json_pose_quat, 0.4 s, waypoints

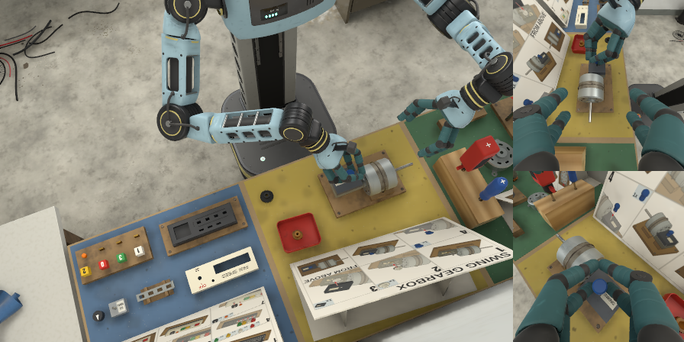R 527 7 121, 50 50 -70, 71 -71 0, 0, tips 19 -6 131, 19 7 131, -19 16 131, -19 -12 131. L 518 159 201, 0 -68 -73, -100 1 0, 82, tips 19 49 131, 19 -49 131, -19 -49 131, -19 49 131. Base. Camera 826 -289 1165, -35 7 -93, 35 93 -7
{"right": {"position": [0.527, 0.007, 0.121], "rotation": [0.146, -0.852, -0.354, -0.355], "gripper": 0.000, "thumb": [0.019, -0.006, 0.131], "index": [0.019, 0.007, 0.131], "middle": [-0.019, 0.016, 0.131], "ring": [-0.019, -0.012, 0.131]}, "left": {"position": [0.518, 0.159, 0.201], "rotation": [0.260, 0.656, -0.660, 0.258], "gripper": 0.082, "thumb": [0.019, 0.049, 0.131], "index": [0.019, -0.049, 0.131], "middle": [-0.019, -0.049, 0.131], "ring": [-0.019, 0.049, 0.131]}, "base": [0.000, 0.000, 0.000]}

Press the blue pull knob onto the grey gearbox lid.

{"right": {"position": [0.527, 0.007, 0.111], "thumb": [0.019, -0.004, 0.130], "index": [0.019, 0.004, 0.129], "middle": [-0.019, 0.009, 0.130], "ring": [-0.019, -0.006, 0.129]}, "left": {"middle": [-0.019, -0.050, 0.131], "ring": [-0.019, 0.050, 0.131]}}
